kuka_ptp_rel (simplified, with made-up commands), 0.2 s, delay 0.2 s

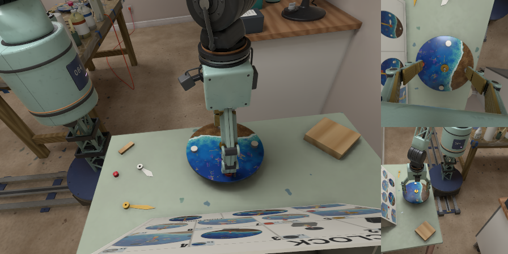R joints 36 51 98 1 31 -36, 684 -479 67, 0 0 -100, 1 100 0, 144. Torso joints 231. Camera 631 -840 493, -5 71 -70, 99 -3 -11

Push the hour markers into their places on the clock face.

PTP_REL {A1 0.44, A2 -2.14, A3 1.92, A4 0.09, A5 -0.39, A6 1.62}
GRIP(103.7)
